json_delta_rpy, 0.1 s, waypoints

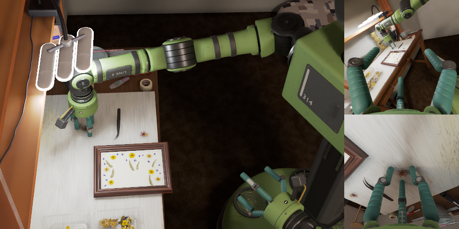R 611 -429 25, 2 -1 -100, 81 -59 2, 42. L 397 53 186, 8 -99 -7, -100 -8 1, 102. Camera 984 539 1346, -36 -51 -78, -83 56 2

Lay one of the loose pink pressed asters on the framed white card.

{"right": {"position": {"x": 0.2, "y": -0.3, "z": 0.1}, "rotation": {"roll": 0.1, "pitch": -0.6, "yaw": -0.2}}, "left": {"position": {"x": -0.4, "y": -0.1, "z": 0.4}}}
